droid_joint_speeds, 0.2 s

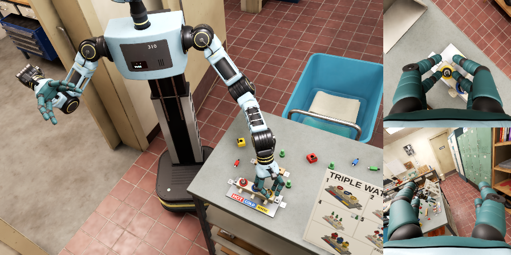R joints 25 38 20 128 -90 71 -82, 474 -214 1408, 65 75 -7, 69 -63 -35, 112, tips 19 -66 131, 19 66 131, -19 66 131, -19 -66 131. L joints 23 32 -1 75 27 -73 96, 586 456 964, 44 10 -89, 23 -97 0, 18, tips 19 17 131, 19 -17 131, -19 -17 131, -19 17 131. Torso joints 849. Base. Camera 1210 337 2080, -65 -13 -75, -3 99 -15

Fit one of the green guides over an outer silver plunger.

[0.00, 0.00, 0.00, 0.00, 0.00, 0.00, 0.00, 0.00, 0.000, 0.000, 0.000, 0.000, 0.000, 0.000, 0.000, 0.000, 0.000, 0.000, 0.000, 0.000, 0.04, 0.08, 0.08, 0.20, 0.02, -0.27, 0.09, 0.75, 0.000, 0.021, 0.000, 0.000, -0.024, -0.001, 0.000, -0.023, 0.005, 0.000, 0.027, -0.001, 0.000, 0.000, 0.000, 0.00]
